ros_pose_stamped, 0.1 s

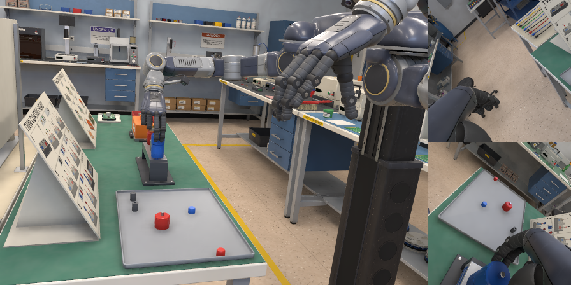R 478 -317 1004, -1 0 -100, 9 100 0, 34, tips 15 21 124, 24 71 125, 7 71 125, -10 40 61, -21 39 55. L 362 380 1226, 0 0 -100, -100 0 0, 96, tips 15 12 123, 21 -106 124, 4 -106 125, -13 -107 122, -28 -104 102. Base. Camera 664 867 1314, -29 -92 -26, -96 28 8
right_pose: {position: {x: 0.4784, y: -0.3175, z: 1.0035}, orientation: {x: -0.043, y: -0.999, z: 0.002, w: 0.003}}
right_gripper: {position: 0.0345}
right_thumb: {thumb_x: 0.0145, thumb_y: 0.0213, thumb_z: 0.1244}
right_index: {index_x: 0.0244, index_y: 0.0709, index_z: 0.1253}
right_middle: {middle_x: 0.0065, middle_y: 0.0706, middle_z: 0.1254}
right_ring: {ring_x: -0.0097, ring_y: 0.0402, ring_z: 0.0611}
right_little: {little_x: -0.0208, little_y: 0.0394, little_z: 0.0553}
left_pose: {position: {x: 0.3619, y: 0.3804, z: 1.2260}, orientation: {x: 0.705, y: -0.709, z: -0.002, w: 0.001}}
left_gripper: {position: 0.0960}
left_thumb: {thumb_x: 0.0151, thumb_y: 0.0120, thumb_z: 0.1231}
left_index: {index_x: 0.0211, index_y: -0.1057, index_z: 0.1242}
left_middle: {middle_x: 0.0040, middle_y: -0.1062, middle_z: 0.1253}
left_ring: {ring_x: -0.0125, ring_y: -0.1069, ring_z: 0.1215}
left_little: {little_x: -0.0281, little_y: -0.1044, little_z: 0.1022}
base: {forward: 0.0000, left: 0.0000, turn_left: 0.000}

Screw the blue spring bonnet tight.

right_pose: {position: {x: 0.4780, y: -0.3180, z: 1.0040}, orientation: {x: -0.258, y: -0.966, z: 0.002, w: 0.004}}
right_gripper: {position: 0.0195}
right_thumb: {thumb_x: 0.0169, thumb_y: 0.0451, thumb_z: 0.1184}
right_index: {index_x: 0.0226, index_y: 0.0586, index_z: 0.1226}
right_middle: {middle_x: 0.0061, middle_y: 0.0578, middle_z: 0.1214}
right_ring: {ring_x: -0.0097, ring_y: 0.0402, ring_z: 0.0581}
right_little: {little_x: -0.0208, little_y: 0.0394, little_z: 0.0533}
left_pose: {position: {x: 0.3612, y: 0.3802, z: 1.2263}, orientation: {x: 0.706, y: -0.709, z: -0.002, w: 0.000}}
